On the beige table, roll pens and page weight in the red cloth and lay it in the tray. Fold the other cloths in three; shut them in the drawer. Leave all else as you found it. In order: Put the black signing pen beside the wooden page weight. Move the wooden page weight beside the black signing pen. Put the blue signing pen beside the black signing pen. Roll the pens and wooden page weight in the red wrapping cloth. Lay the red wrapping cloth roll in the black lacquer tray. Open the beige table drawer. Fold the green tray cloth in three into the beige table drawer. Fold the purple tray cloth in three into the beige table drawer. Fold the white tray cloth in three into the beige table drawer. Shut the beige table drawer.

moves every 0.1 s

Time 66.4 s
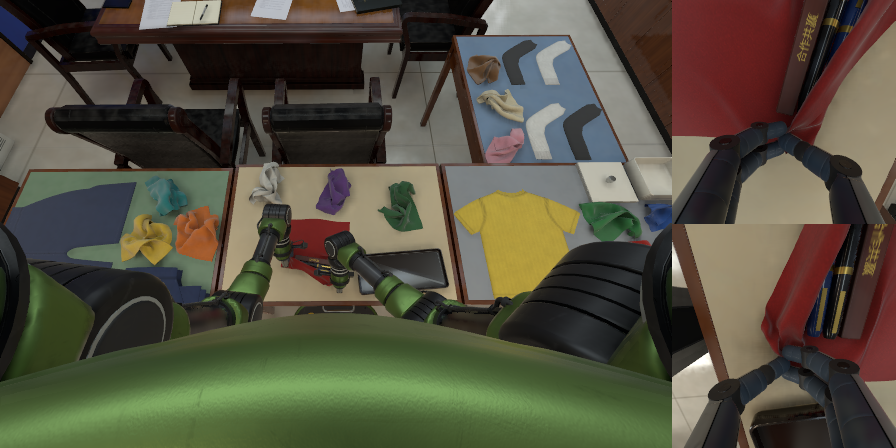C569 R503754291500600500500500600000t500498641i512507644m488502643e551654252 L455751314500600500500500400000t500503640i512494644m488495644e446654256 E500569

Rm500484491
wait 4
R500497500
R499495500
R499493501
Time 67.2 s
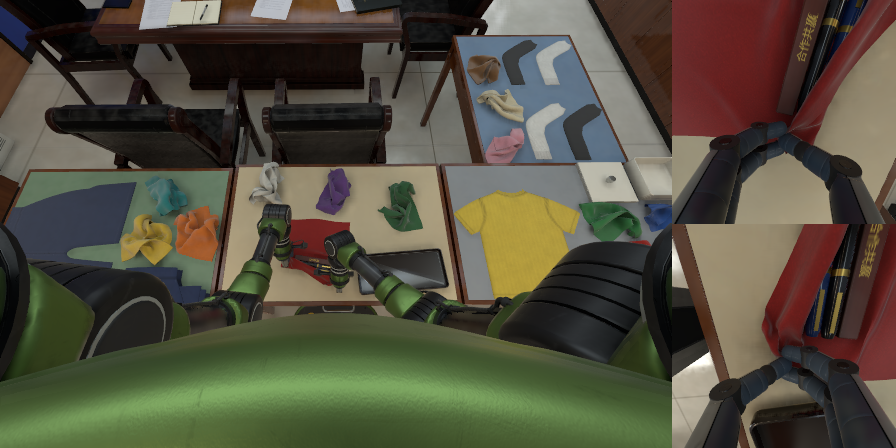C569 R503753292500600500500500600000t500499640i512506644m488502643e551654252 L455751314500600500500500400000t500503640i512494644m488495644e446654256 E500569

R499493501
R500491503
R500490505
R501489506
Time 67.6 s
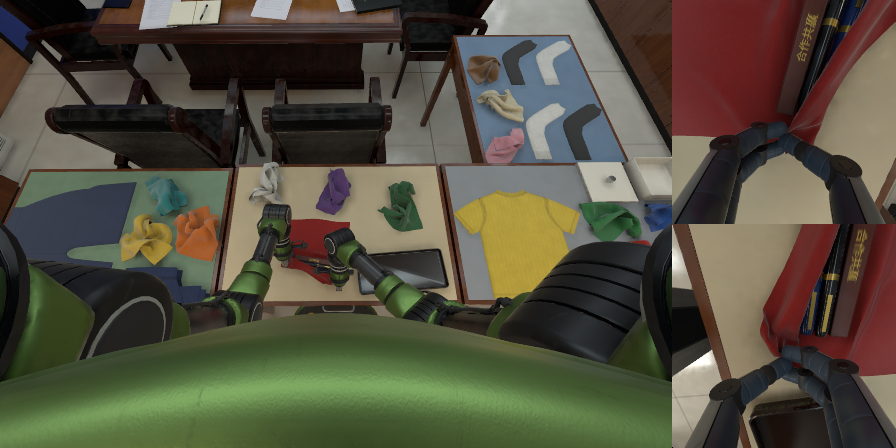C569 R503751293500600500500500600000t500500640i512506644m488502643e551654252 L455751314500600500500500400000t500503640i512494644m488495644e446654256 E500569

R500489507
R500490509
R500492511
R500492513
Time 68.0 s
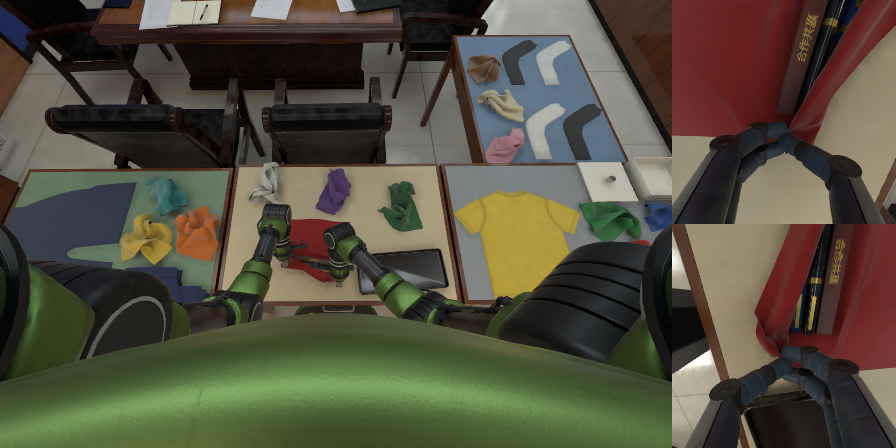C569 R503747296500600500500500600000t500500640i512506644m488502643e551654252 L455751314500600500500500400000t500503640i512494644m488495644e446654256 E500569

R500493513
R500495509
hold
hold
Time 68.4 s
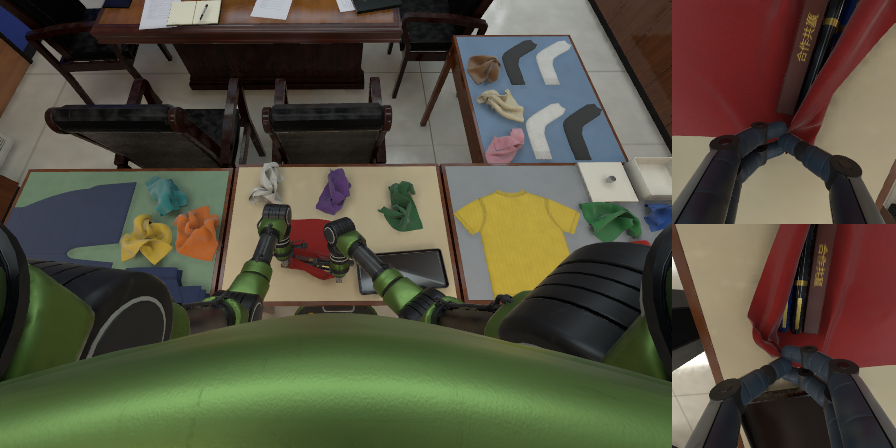C569 R503746299500600500500500600000t500500640i512506644m488502643e550654254 L455751314500600500500500400000t500503640i512494644m488495644e446654256 E500569

hold
hold
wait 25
R503499502 L500498499
R506498505 L500497498
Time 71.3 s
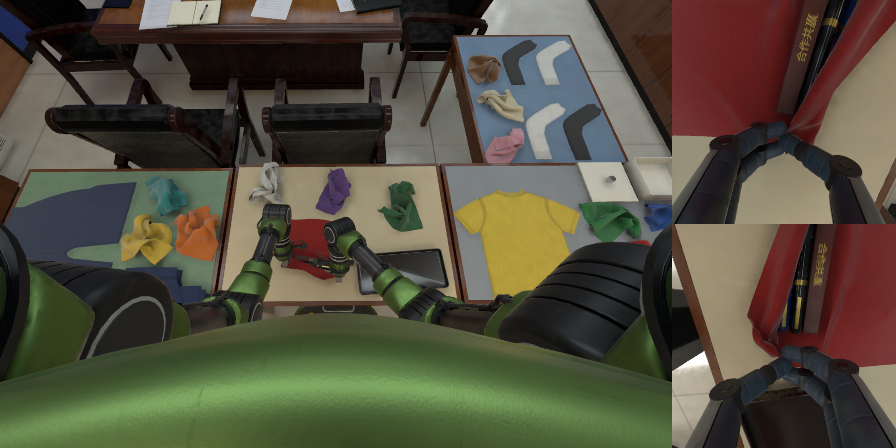C569 R503746300500600500500500600000t500500640i512506644m488502643e550654254 L455750314500600500500500400000t500503640i512494644m488495644e446654256 E500569

R508497508 L500496497
R509497508 L499495497
R509497508 L499495497
R510497508 L499495497
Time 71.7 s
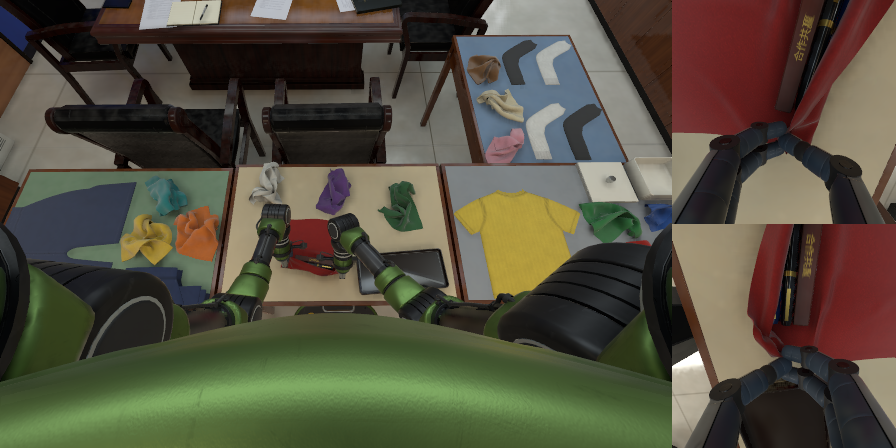C569 R506745302500600500500500600000t500500640i512506644m488502643e550654255 L455749313500600500500500400000t500503640i512494644m488495644e446654254 E500569

R508498511 L500496498
R506501512 L500498499
R505502514 L500499501
R504503514
